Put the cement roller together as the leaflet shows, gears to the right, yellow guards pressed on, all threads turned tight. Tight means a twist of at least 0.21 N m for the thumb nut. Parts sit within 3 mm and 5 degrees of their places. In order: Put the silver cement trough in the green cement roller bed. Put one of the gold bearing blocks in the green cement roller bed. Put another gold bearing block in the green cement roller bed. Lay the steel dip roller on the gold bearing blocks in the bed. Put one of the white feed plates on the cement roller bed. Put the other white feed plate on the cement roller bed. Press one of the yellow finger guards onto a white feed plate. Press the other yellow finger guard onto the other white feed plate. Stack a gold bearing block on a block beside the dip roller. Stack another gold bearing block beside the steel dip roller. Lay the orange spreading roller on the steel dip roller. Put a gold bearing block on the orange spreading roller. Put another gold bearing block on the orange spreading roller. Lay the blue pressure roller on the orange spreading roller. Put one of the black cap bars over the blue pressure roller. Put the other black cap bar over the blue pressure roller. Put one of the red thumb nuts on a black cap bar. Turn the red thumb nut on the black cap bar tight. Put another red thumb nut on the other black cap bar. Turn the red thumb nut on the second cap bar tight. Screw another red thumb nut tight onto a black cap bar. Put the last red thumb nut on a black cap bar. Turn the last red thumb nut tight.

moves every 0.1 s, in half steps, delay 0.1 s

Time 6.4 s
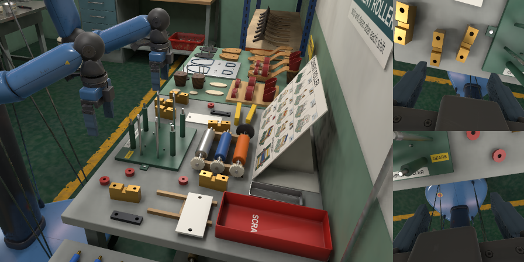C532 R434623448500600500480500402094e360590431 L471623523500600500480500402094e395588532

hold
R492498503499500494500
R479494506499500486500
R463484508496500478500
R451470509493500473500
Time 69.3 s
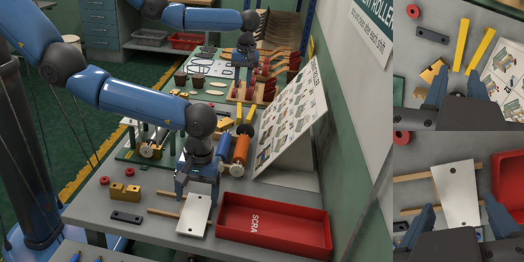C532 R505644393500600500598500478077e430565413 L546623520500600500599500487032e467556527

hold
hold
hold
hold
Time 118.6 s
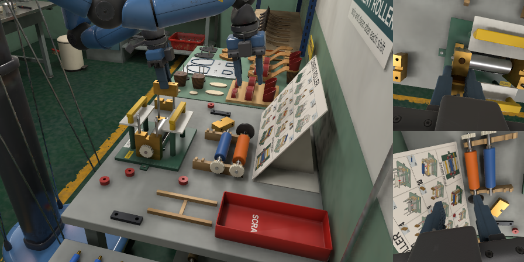C532 R540588451520598495405521523045e450538441 L479610492520598495476500403022e401582531

L497502496
L497502494
L502500500
L505498503
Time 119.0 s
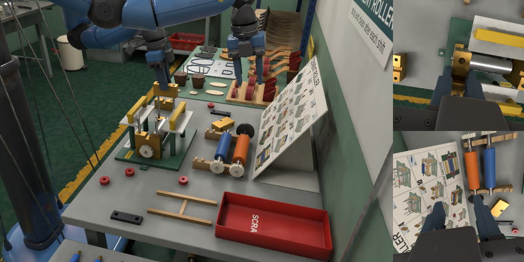C532 R540588451520598495405521523045e450538441 L479612492520598495476500403022e401582531

L499496504
L494496503502500498500
L496498499
L499498494
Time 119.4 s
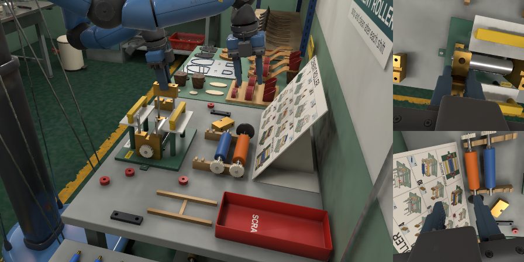C532 R540588451520598495405521523045e450538441 L478612492520598495476500403022e401582531

L499500496
L500500502
hold
L498498500
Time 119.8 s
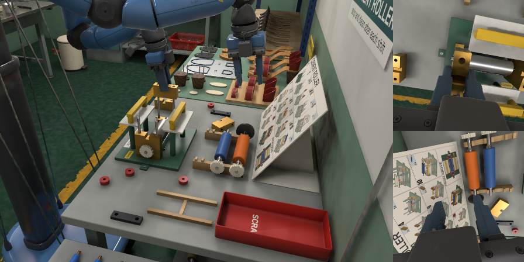C532 R540588451520598495405521523045e450538441 L479613492520598495476501403022e401582531

hold
hold
L500514500
L500534500
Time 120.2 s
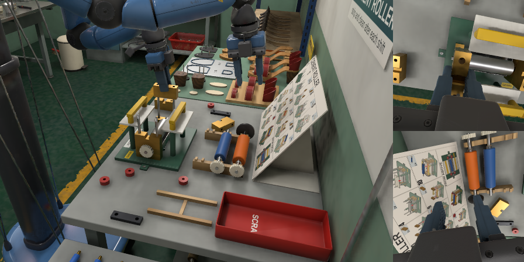C532 R540588451520598495405521523045e450538441 L479613492520598496476501403022e400582531

L498552500
L498560500
L498560500
L498554500
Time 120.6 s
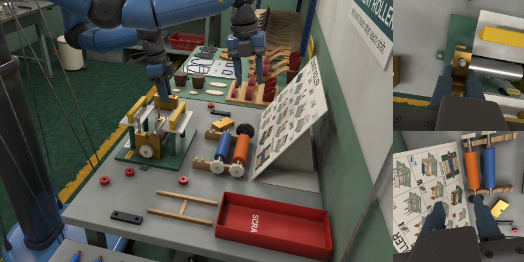C532 R540587451520598495405521523045e450538441 L479624492520598496476501403022e398582532

L498540500
L498526500
L498512500
hold
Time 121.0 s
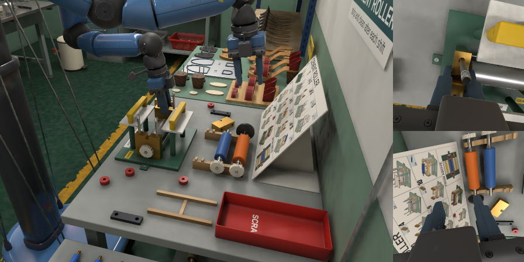C532 R540588451520598495405521523045e450538441 L479634492520598496476501403022e397582533

hold
hold
L500496500
hold
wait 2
